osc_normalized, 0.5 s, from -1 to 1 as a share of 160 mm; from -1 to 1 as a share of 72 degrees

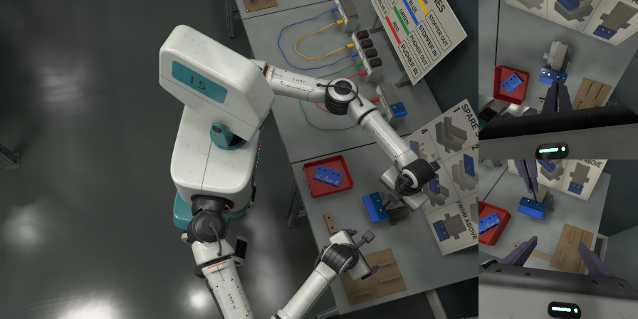R 499 -176 138, 44 32 -84, 59 -81 0, 108. L 563 -20 158, 0 1 -100, 76 -65 -1, 4. Base. Camera 205 -489 1432, -9 39 -92, 99 17 -3

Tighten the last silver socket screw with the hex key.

[0.000, 0.000, 0.000, 0.000, 0.000, 0.000, -0.69, -0.003, 0.003, -0.035, -0.005, -0.008, 0.494, 0.99, 0.000, 0.000, 0.000]
